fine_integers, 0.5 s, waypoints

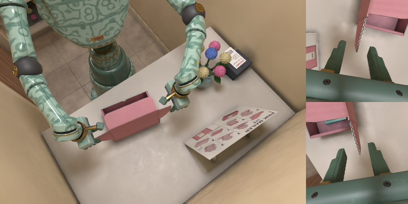R 589 -108 229, -3 25 -97, 99 11 -1, 39. L 554 222 229, 2 -25 -97, -99 -12 1, 39. Base. Camera 854 64 1148, -34 9 -94, 30 96 -1
58930,-10778,22883,-19670,-21882,-2405,3866,55391,22192,22938,22167,-19528,2630,3898,0,0,0

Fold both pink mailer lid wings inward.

58924,-10799,19740,-19675,-21883,-2420,3866,55358,22198,19921,22170,-19534,2652,3898,-16,24,-3
